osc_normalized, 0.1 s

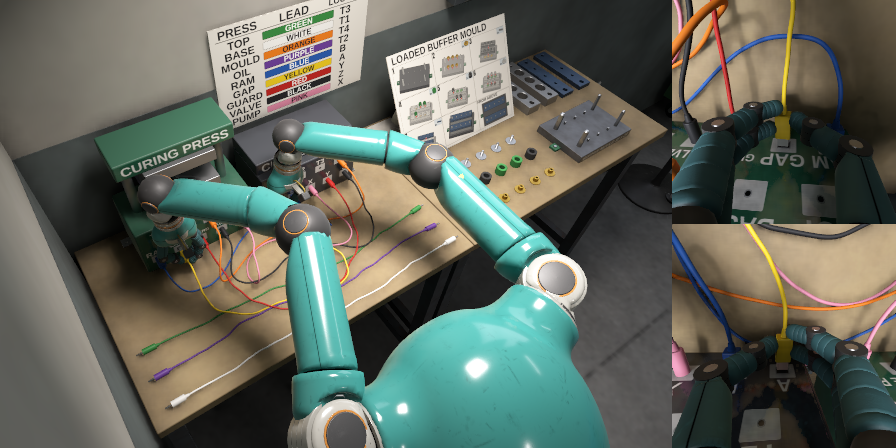R 642 -2 49, 2 10 -100, -11 99 9, 8, tips 0 -14 144, 12 10 146, -12 13 146. L 641 248 49, 6 -8 -100, 5 100 -7, 8, tips 0 13 144, 12 -9 146, -12 -14 146. Base. Camera -78 385 1025, 50 -38 -78, -56 -83 5

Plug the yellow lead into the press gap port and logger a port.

[0.009, 0.003, -0.002, 0.000, 0.000, 0.000, 1.00, 0.000, 0.000, 0.000, 0.000, 0.000, 0.000, 0.000, 0.000, 0.000, 0.008, 0.001, -0.002, 0.000, 0.000, 0.000, 1.00, 0.000, 0.000, 0.000, 0.000, 0.000, 0.000, 0.000, 0.000, 0.000, 0.000, 0.000, 0.000]
